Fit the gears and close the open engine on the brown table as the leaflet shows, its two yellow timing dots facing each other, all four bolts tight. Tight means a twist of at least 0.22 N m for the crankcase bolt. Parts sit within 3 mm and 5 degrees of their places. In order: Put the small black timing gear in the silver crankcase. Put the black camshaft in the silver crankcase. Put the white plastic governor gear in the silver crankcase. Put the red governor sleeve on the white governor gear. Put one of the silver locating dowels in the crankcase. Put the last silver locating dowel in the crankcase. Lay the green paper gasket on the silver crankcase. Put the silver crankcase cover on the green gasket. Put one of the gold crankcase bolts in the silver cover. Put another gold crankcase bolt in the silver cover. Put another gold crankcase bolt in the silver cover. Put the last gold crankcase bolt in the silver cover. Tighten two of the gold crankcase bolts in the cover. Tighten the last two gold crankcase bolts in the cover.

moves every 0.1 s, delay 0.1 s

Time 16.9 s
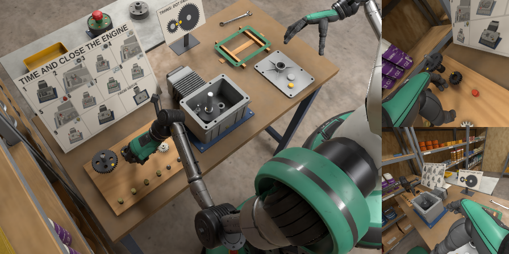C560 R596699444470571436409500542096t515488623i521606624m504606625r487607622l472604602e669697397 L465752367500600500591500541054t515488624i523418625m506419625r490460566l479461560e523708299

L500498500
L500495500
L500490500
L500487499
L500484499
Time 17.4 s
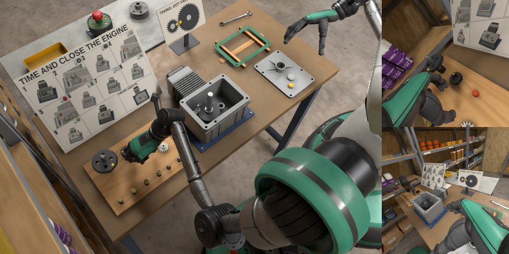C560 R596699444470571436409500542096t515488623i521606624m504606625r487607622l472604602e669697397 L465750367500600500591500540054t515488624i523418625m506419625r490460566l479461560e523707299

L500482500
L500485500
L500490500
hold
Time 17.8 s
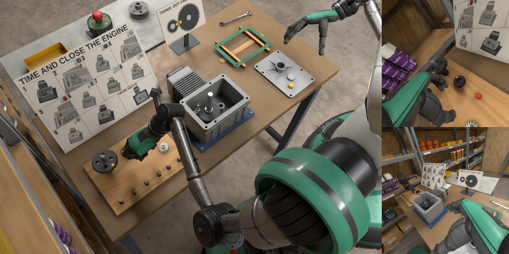C560 R596699444470571436409500542096t515488623i521606624m504606625r487607622l472604602e669697397 L465743367500600501591500540054t515488624i523418625m506419625r490460566l479461560e522707299

hold
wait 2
Lt500503501i499496501m500504498
Lt500510501i497488501m499521488
Lt500518500i495484500m499533470
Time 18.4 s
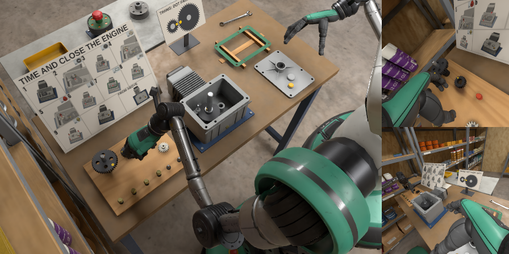C560 R596699444470571436409500542096t515488623i521606624m504606625r487607622l472604602e669697397 L465742367500600500591500541055t515489625i523417626m506420625r490460566l479461560e522707299

Lt500519498i494484498m500528461
Lt500514497i495488497m501515464
Lt500507498i498493498m501505481
Li498497499m501501492
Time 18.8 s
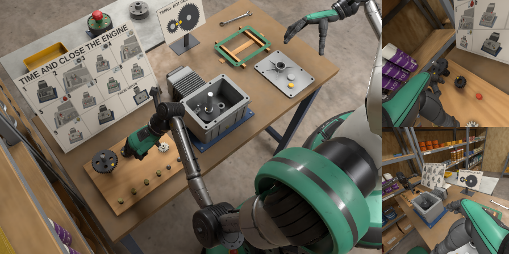C560 R596699444470571436409500542096t515488623i521606624m504606625r487607622l472604602e669697397 L465742367500600500591500541068t515509624i517397625m505455583r490460566l479461560e522707299

Li499500500
hold
hold
L500495500
L500490500
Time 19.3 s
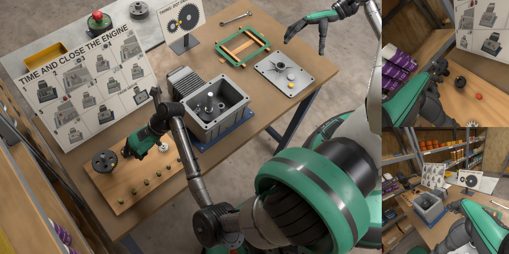C560 R596699444470571436409500542096t515488623i521606624m504606625r487607622l472604602e669697397 L465742367500600500591500541072t515512623i515395624m506456575r490460566l479461560e522707299

L500481500
L500474500499501500500
L500471501499502499500
L500472501498503499500t500491502i500502501
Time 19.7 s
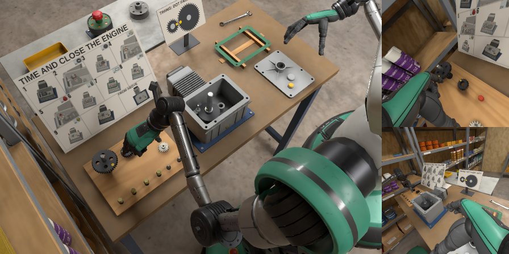C560 R596699444470571436409500542096t515488623i521606624m504606625r487607622l472604602e669697397 L465733367500600500592500539072t515512623i515395624m506456575r490460566l479461560e520706300

L499479503496506499500t500486502i500508502
L499487505494511498500t500484501i500511501e487493503
L499494507492515498500t500488500i500512500
L499498508491517498500t500490500i500511500
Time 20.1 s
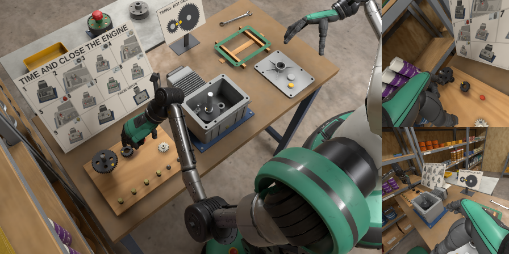C560 R596699444470571436409500542096t515488623i521606624m504606625r487607622l472604602e669697397 L464727369502600492596500526048t515495624i515407625m506456575r490460566l479461560e515703302

L499500509491517498500i500511500
L499500509491517499500t500488499i500509500m500500499r500500499l500500499
L500500509491517500500t500499500i500501500r499500500l500501500
L500500508491517500500t500497500i500505500r499500500
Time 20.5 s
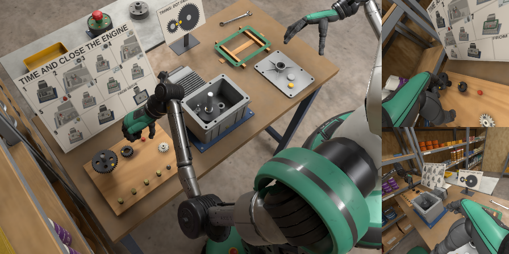C560 R596699444470571436409500542096t515488623i521606624m504606625r487607622l472604602e669697397 L464726372500598479600500503033t515485624i515418625m506456574r490460566l479461559e512701303

L500500507491517500500t500504500i499500500r500500501
L500500508491517501500i499500500
L500500508491517502500i500498500
L500501508492517502500
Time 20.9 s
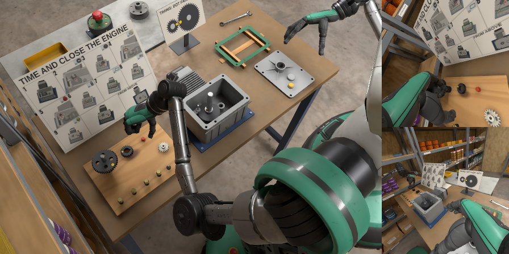C560 R596699444470571436409500542096t515488623i521606624m504606625r487607622l472604602e669697397 L464726374494595468598500482036t515488624i514418625m506456574r490460566l479461560e510699303

L501500507492517503500
L501500507492517503500
L501500507492517504500
L501501507492517504500
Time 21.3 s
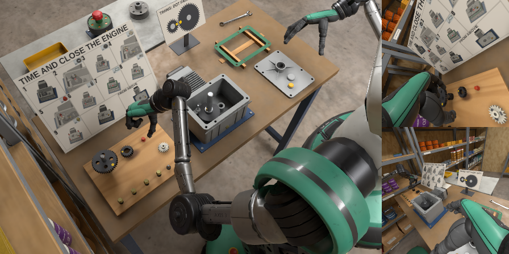C560 R596699444470571436409500542096t515488623i521606624m504606625r487607622l472604602e669697397 L463726377480589459590500456037t515489624i515418625m506456574r490460566l479461560e507697303

L501501508493517505500
L501501507493517505500
L501500506493516506500e492494494
L501501506493516506500
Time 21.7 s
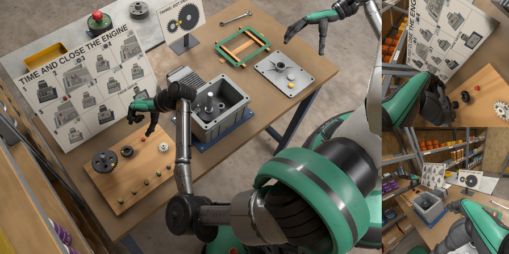C560 R596699444470571436409500542096t515488623i521606624m504606625r487607622l472604602e669697397 L463727380464582456577500436037t515489624i515418625m506456574r490460566l479461560e505696301

L500505505495515505500
L498510502496512504500
L495517498498507503500
L493522495499504501500
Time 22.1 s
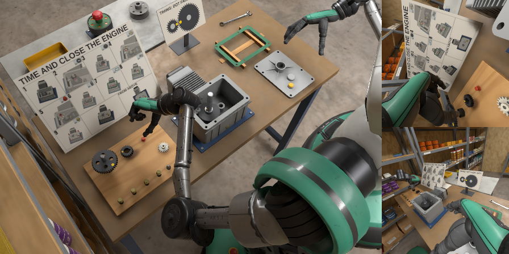C560 R596699444470571436409500542096t515488623i521606624m504606625r487607622l472604602e669697397 L462730381451577458565500424037t515489624i515418625m506456574r490460566l479461560e503695298

L492525493
L491525493
L492524493
L493522494
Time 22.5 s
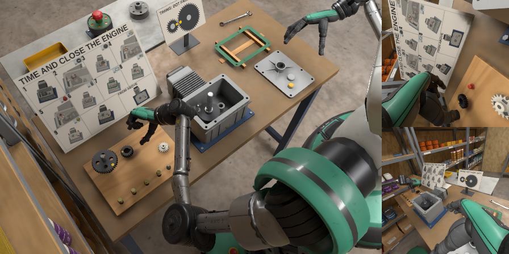C560 R596699444470571436409500542096t515488623i521606624m504606625r487607622l472604602e669697397 L458740378451577458564499423037t515489624i515418625m506456574r490460566l479461560e504696295

L494516495
L496511497
L498505498
hold
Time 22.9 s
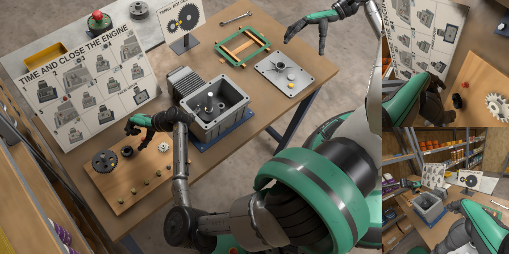C560 R596699444470571436409500542096t515488623i521606624m504606625r487607622l472604602e669697397 L456745377451577459564500423037t515489624i515418625m506456574r490460566l479461560e505697294

hold
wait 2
L499501499
L497503498
L494507496
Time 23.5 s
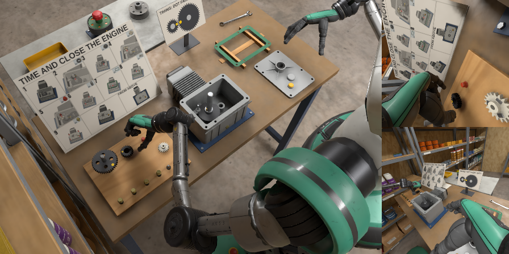C560 R596699444470571436409500542096t515488623i521606624m504606625r487607622l472604602e669697397 L456746377451577459564500423037t515489624i515418625m506456574r490460566l479461560e505697294

L491510495
L490512494
L490513493
L490512494
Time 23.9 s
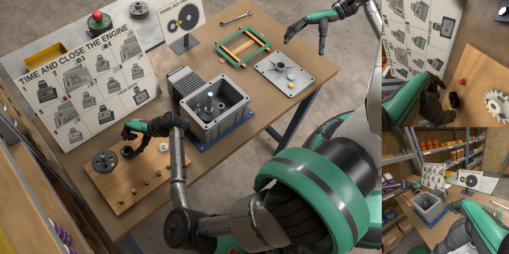C560 R596699444470571436409500542096t515488623i521606624m504606625r487607622l472604602e669697397 L453750375451577459564500423037t515489624i515418625m506456574r490460566l479461560e505697293

L491511494
L494508495
L496507496500500501500
L497504498
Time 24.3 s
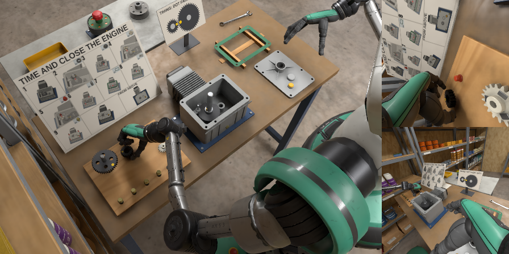C560 R596699444470571436409500542096t515488623i521606624m504606625r487607622l472604602e669697397 L450754372451577459564500423037t515489624i515418625m506456574r490460566l479461560e505697292

L498503499
hold
hold
Lt500497500i500503500
Lt500494500i500505500
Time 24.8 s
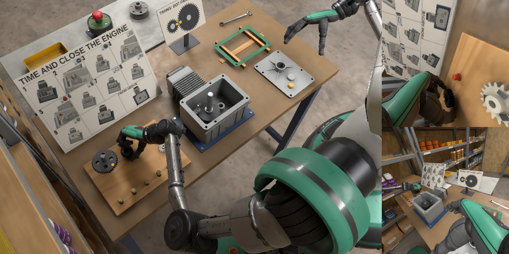C560 R596699444470571436409500542096t515488623i521606624m504606625r487607622l472604602e669697397 L449755372450576458564500423037t515489624i515418625m506456574r490460566l479461560e505697292

Li500505500
L501499499t500496500i500505500
L503498499t500496500i500505500
L505496499i500505500
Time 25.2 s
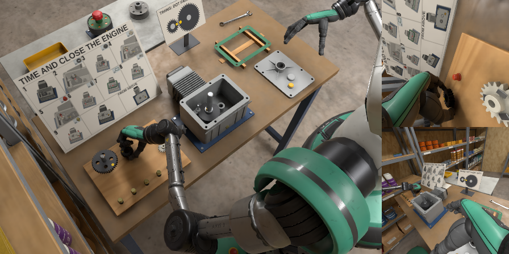C560 R596699444470571436409500542096t515488623i521606624m504606625r487607622l472604602e669697397 L449755372450576459564500423028t515483624i515424625m506456574r490460566l479461560e505697292

L507494498t500496500i500501500
L511491497t501500500i500502500
L515489496t501495499i501507499m500500499r500500499l500499499
L518491496t501490498i502513497m500500497r500500497l501500497
